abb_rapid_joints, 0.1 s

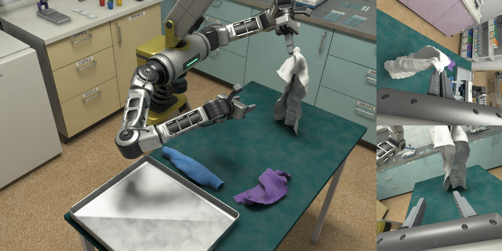R joints 65 60 -57 120 124 -45 -38, 394 -58 219, 9 94 -34, 99 -12 -5, 61. L joints 103 55 -58 107 101 -81 62, 457 160 363, 51 -52 -68, -11 -83 55, 3. Torso joints 361. Base. Camera 881 -1111 1003, -45 64 -62, 81 58 1
T_ROB_R: MoveAbsJ [64.6,60.1,-56.9,120.2,124.0,-44.8,-37.8], vmax, fine, tool0;
T_ROB_R: g_MoveTo 61.1;
T_ROB_L: MoveAbsJ [102.8,55.3,-58.4,106.8,101.3,-81.3,61.7], vmax, fine, tool0;
T_ROB_L: g_MoveTo 2.7;
Set_torso [361.3];
Set_base [0.0,0.0,0.0];

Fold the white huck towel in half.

T_ROB_R: MoveAbsJ [60.6,58.8,-54.4,118.9,127.5,-43.1,-45.5], vmax, fine, tool0;
T_ROB_L: MoveAbsJ [103.3,56.0,-56.2,106.3,103.0,-81.1,56.2], vmax, fine, tool0;
T_ROB_L: g_MoveTo 3.3;
Set_torso [362.1];
Set_base [-0.1,0.0,0.0];
